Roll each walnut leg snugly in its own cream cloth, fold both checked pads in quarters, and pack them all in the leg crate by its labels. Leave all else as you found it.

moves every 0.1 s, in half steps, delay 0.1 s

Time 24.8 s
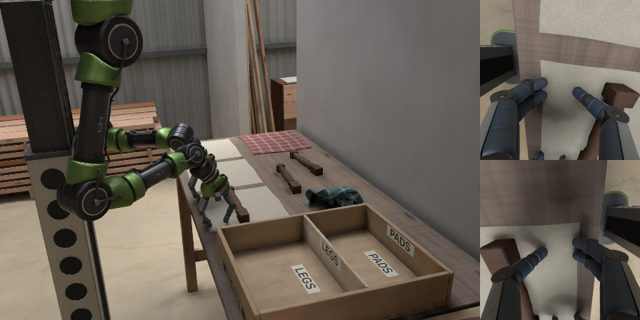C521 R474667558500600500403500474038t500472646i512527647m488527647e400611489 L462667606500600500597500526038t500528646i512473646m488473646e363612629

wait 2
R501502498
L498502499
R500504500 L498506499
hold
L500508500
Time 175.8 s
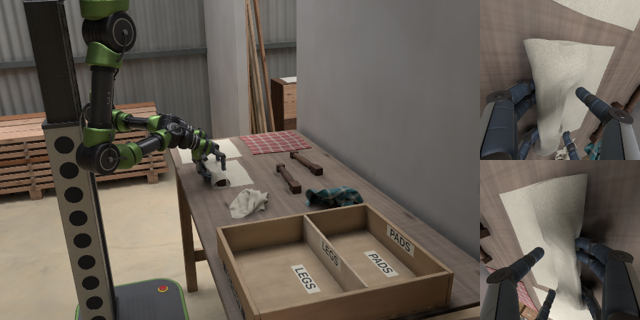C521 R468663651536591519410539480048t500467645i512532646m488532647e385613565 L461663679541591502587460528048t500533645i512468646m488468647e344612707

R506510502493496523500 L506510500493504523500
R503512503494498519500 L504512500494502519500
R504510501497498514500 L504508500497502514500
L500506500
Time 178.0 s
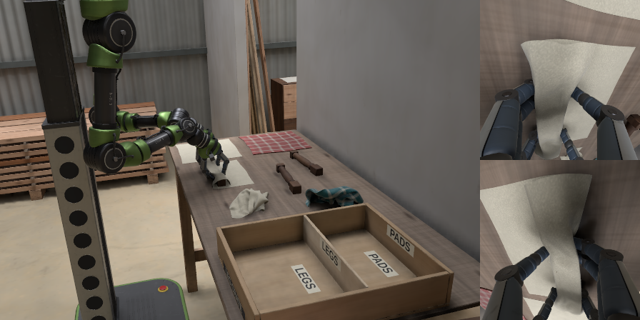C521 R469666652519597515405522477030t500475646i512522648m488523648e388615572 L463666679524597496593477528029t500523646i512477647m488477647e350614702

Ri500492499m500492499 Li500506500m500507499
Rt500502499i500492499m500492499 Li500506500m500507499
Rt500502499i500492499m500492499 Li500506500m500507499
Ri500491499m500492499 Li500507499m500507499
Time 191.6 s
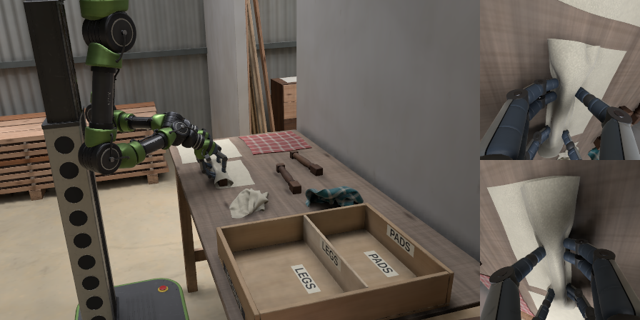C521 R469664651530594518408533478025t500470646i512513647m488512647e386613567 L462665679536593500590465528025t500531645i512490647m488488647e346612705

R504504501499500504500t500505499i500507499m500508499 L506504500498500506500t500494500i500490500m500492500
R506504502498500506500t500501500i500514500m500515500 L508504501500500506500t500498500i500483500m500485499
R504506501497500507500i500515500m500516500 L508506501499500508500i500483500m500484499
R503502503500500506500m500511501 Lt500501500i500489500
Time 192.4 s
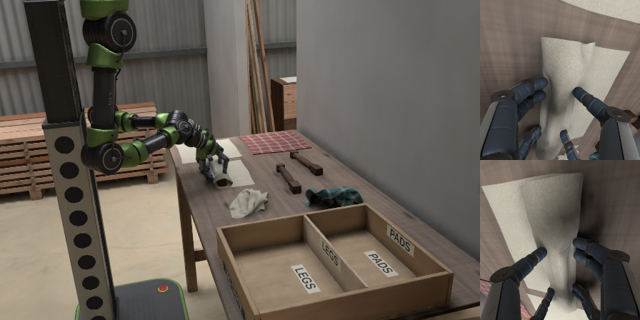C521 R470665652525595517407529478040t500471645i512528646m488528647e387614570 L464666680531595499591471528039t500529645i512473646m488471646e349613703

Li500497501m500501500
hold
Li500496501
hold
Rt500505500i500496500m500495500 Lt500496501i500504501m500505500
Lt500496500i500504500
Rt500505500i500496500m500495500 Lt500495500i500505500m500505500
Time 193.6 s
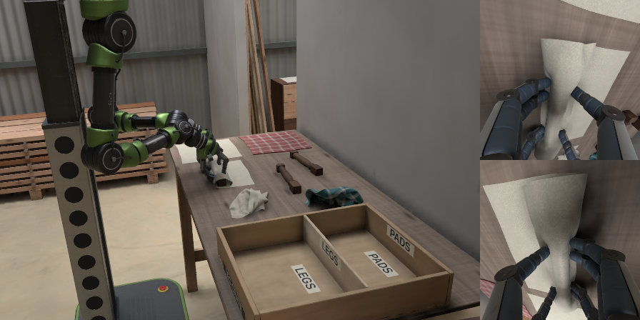C521 R470665652526595517407529478029t500476646i512522647m488522647e387614570 L464666680531595499591471528030t500524647i512479647m488477648e349613703

Ri500495500m500493499
Ri500494500m500493499 Li500507499
Rm500492499 Lt500498499
Rt500503499i500493499m500497499 Li500503499
Rt500503499i500492499 Lt500493498i500506498m500505499
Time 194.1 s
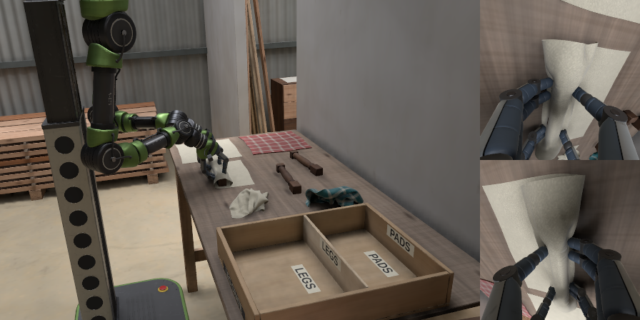C521 R470665652526595517407529478029t500473646i512520648m488519648e387614570 L464666680531595499591471528030t500527646i512481648m488479647e349613703

Rt500503499i500492499 Lt500499500i500506499m500504500
Rt500505498i500495498m500495498 Li500504499m500506500
Rt500510497i500491496m500491497 Li500503499
Rt500516495i500488495m500488496 Lm500507499
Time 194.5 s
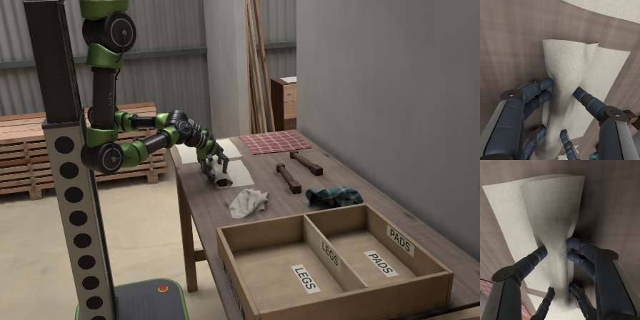C521 R470665652526595517407529478029t500472646i512518648m488518647e387614570 L464666680531595499591471528030t500528646i512482648m488480647e349613703

Rt500517495i500487495m500488496 Lm500507499
Lt500496499i500503499m500504499
Lt500491497i500507498m500507497
Lt500498499i500506500m500503499
hold
Lt500495499i500504499m500505499
Lt500489497i500507496m500508497
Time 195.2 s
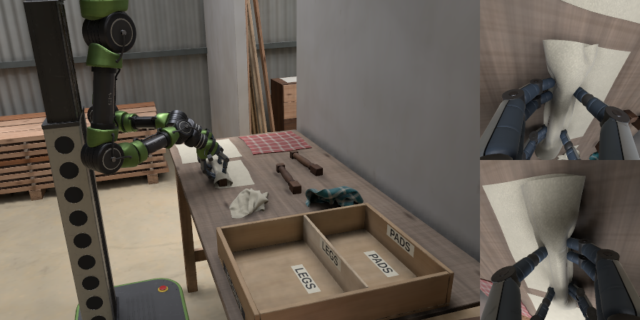C521 R470665652526595517407529478027t500473645i512518647m488517647e387614570 L464666680531595499591471528029t500529646i512484648m488482647e349613703

Lt500484496i500511495m500512496
hold
Li500510496
Lt500485496
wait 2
R500500500499500504500 L500500500499500504500
R500500500497498507500 L500500500497500507500
R502498501495498513500 L502498501497500512500
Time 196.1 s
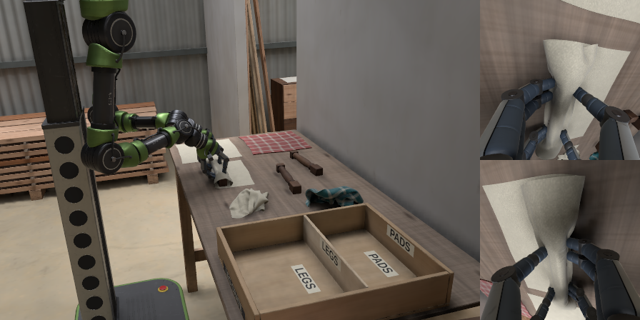C521 R470665652525595517407528478027t500473645i512517647m488517647e387614570 L464665680530595498592472528028t500528645i512485646m488483647e349613703

R504498500494498519500 L504498501495502517500
R506496500492498525500 L506496502494502526500
R506496500493498529500 L507494503493504529500
R508494501491496533500 L507494503491504533500
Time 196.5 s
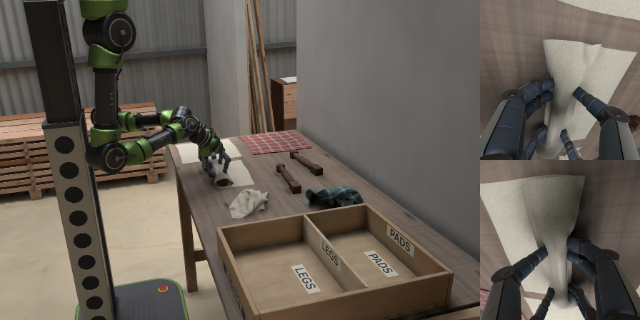C521 R470664652514598514404517476026t500473645i512517647m488516647e389615574 L464665680520598495594482528027t500528645i512485646m488483647e352614700

R508494501490496535500t500515496 L507494503490504535500
R507494503490496537500 L510494502490504537500
R507496503490496537500 L510494502490504537500
R507496503490496537500 L510496502490504537500
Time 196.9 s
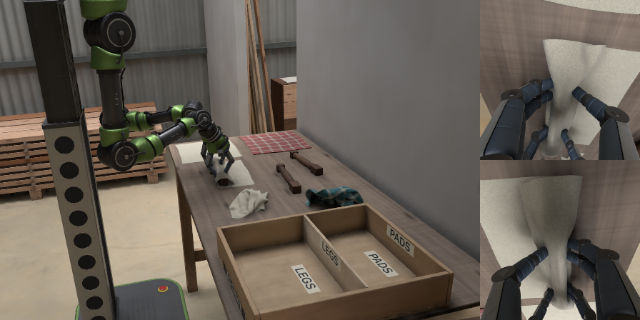C521 R471663652494599509403497474026t500474645i512517647m488516647e395616582 L465664680500599490597503526027t500527645i512484646m488483647e362616697

R507498503490494537500 L510496502490504537500
R507498503490494537500 L510498502490504537500
R509500504490496535500 L508498501490504537500
R507500503490496535500 L508498501490504535500
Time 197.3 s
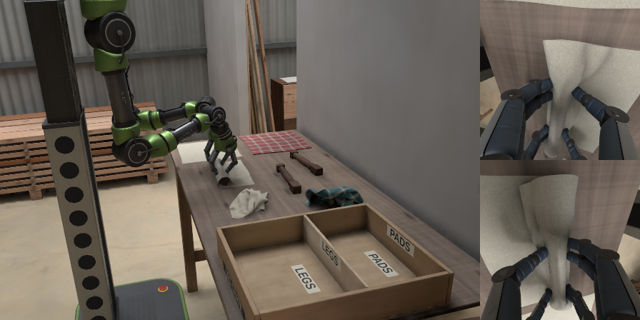C521 R473663653473596503407475472026t500474645i512517647m488516647e404617591 L467663681479596484594524523027t500527645i512484646m488483647e375617694

R507502503490496537500 L510500502492504536500
R507502503491496538500 L509500504492504536500
R510502502490496537500 L509502504490504537500
R510504502490496535500 L510502502490504535500
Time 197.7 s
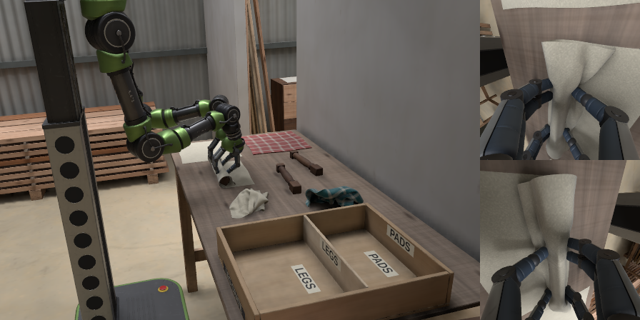C521 R474662653454589497415455473026t500474645i512518647m488516646e414615598 L468663681460589480588544519026t500526645i512483647m488483647e388615694

R508504501490496535500 L509504504490502535500
R506504502492496531500 L507504503492502531500
R504504501494496526500 L506504502494502526500
R502504501494496519500 L504502501496502520500
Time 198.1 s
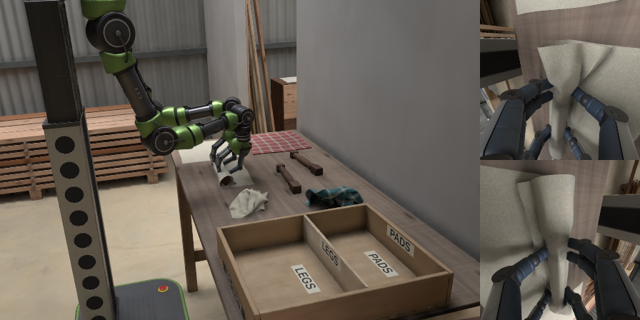C521 R476662654438578492426438474025t500474645i512518647m488516646e424612604 L470663681443578476578561515025t500526645i512483647m488483647e400613694

R500502500497498514500 L502502501497502514500
R498502499
R498502499499500504500
hold
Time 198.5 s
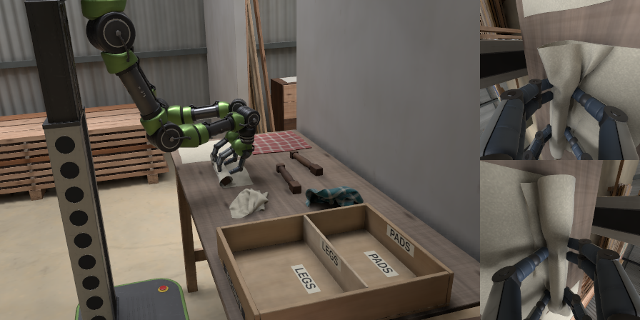C521 R476663654432573490431432474025t500475645i512518647m488515646e429610607 L470663681436573475573568513025t500525645i512483647m488483647e406611694

hold
hold
R504500500i500488496 L506500502
R510498502t500509497i500494497m500496498 L512498503t500493498i500505498m500505498
R518496503500500496500t500500499i500505499m500507500 L519496506501500498500t500501500i500494500m500494499
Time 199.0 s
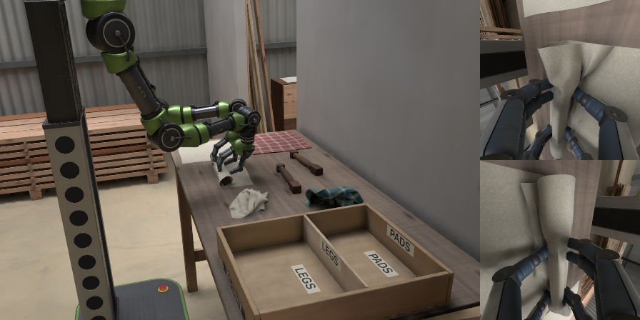C521 R476663654432572490432432474025t500475645i512518647m488515646e430610607 L470663681436573475573568512024t500525645i512483647m488484647e406610694

R522494504500500494500t500493501i500512500m500515501 L521494506502500494500t500507501i500487500m500486500
R517492505504500484500t500490502i500514501m500516501 L517492505503498486500t500509502i500486501m500485501
R509490504506502479500 L510492502507498477500t500507501i500490500
R502492501509502473500 L502492501509496471500
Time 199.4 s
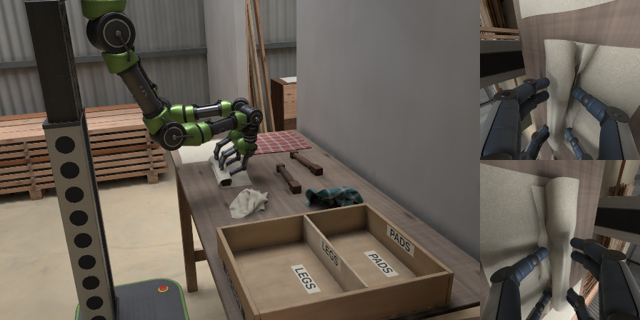C521 R480662655434575490429434474039t500471645i512526647m488526647e431609608 L474662683438575475574565513038t500529645i512474647m488474647e408610694

R498492499507504471500 L496494499508496469500
R496494499508504469500 L496494499507496471500
R496496499508504469500 L498496499507498471500
R498496499508502469500 L498496499507498471500
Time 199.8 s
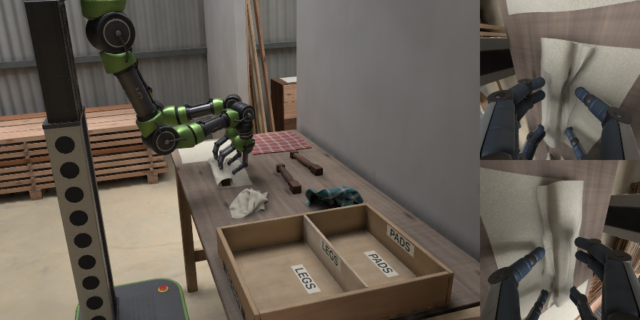C521 R481661655447585495419448473046t500468646i512531647m488531647e425612604 L475661683452585478584551518046t500532646i512469646m488470647e400613694

R497496501507502471500 L496498499508498469500
R496496500507502471500 L494496498508496469500
R492496499510504470500 L493496497508496469500
R491496496510504470500 L492496499507496471500
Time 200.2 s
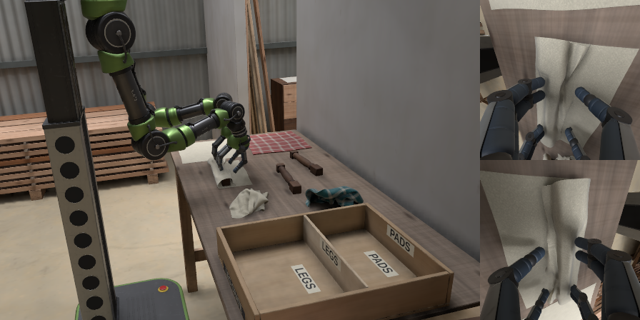C521 R481661655463593499411464472046t500468646i512531647m488531647e417615600 L475661683468593482591535521046t500532646i512469646m488470647e391615694

R491496496508504469500 L490498498507496471500
R489498496507502471500 L488498497509498471500
R486498497507502471500 L487498495509498471500
R486500497509502473500 L486498497509498473500
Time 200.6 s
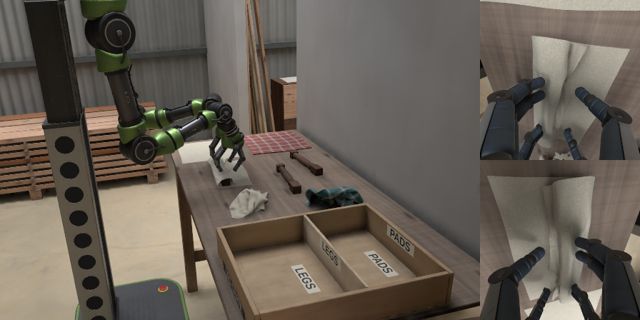C521 R480660655480598505406482473046t500468646i512531647m488531647e408616594 L474661682485598486595518524046t500532646i512469646m488470647e380616694

R488498497507502477500 L486498497505498476500
R490498498505502483500 L490498498506498481500
R493498497503502486500 L493500497503498486500
hold
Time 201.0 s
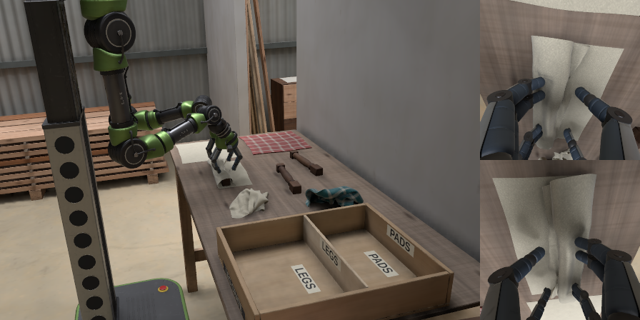C521 R478660654493599509404496473046t500468646i512531647m488531647e401617588 L472661682499599490597503526046t500532646i512469646m488470647e371617695

R496500499 L496500499
hold
hold
R494500498501500496500t500501500i500499500 L494498498501500496500t500499500m500501500
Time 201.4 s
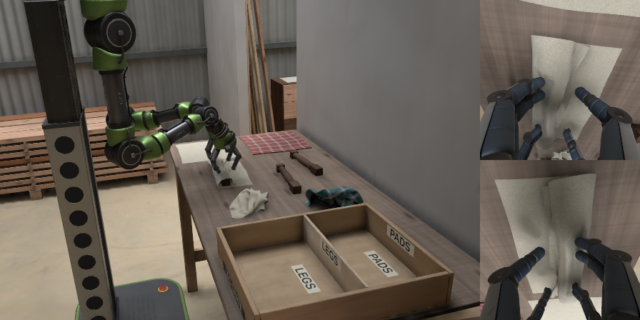C521 R478660654497599510403500474046t500468646i512531647m488531647e399617587 L472661682503600490596500526046t500532646i512469646m488470647e369617695

R489500496502500494500t500505499i500496499m500497500 L491500496501500492500t500495499i500503500m500504499
R481502493503502488500t500502500i500498500m500498500 L487502495503498488500t500498500i500502500m500501500
R478502491504502484500t500505499i500496499m500496499 L483504493504498484500t500495499i500504499m500504499
R480504492506502481500t500499500i500501500m500499500 L483506493506498481500t500501500i500501500m500499500
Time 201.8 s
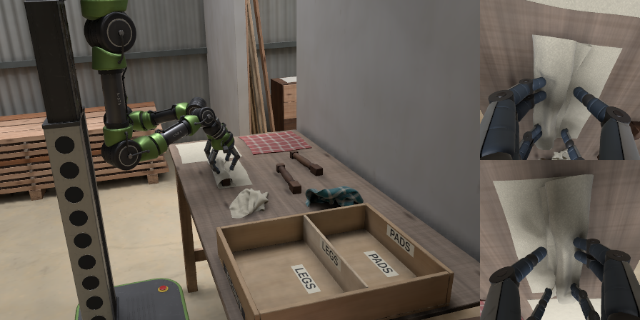C521 R477661654501599511403504474041t500471645i512528647m488529647e397617585 L471661681507599492596495527041t500529645i512471646m488472647e366617696

R481506493506502481500i500501500 L485506494506498481500
R487510495506502481500 L489508496506498481500
R490512498506502481500 L493512497506498481500i500499500
R494516498506502479500 L494516498506498479500
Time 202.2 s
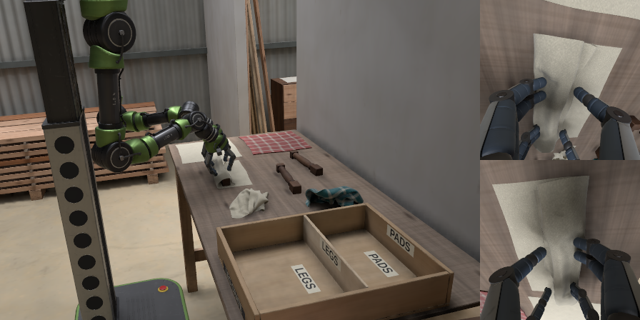C521 R474662653512598514404515476041t500470645i512529646m488529646e392616579 L469662681518598495595484528042t500530645i512471646m488471646e359616698

R494516498506502481500 L494518498506498481500
R494516500505502483500 L494514498505498483500
R496512500503500486500 L494512498503500486500
hold
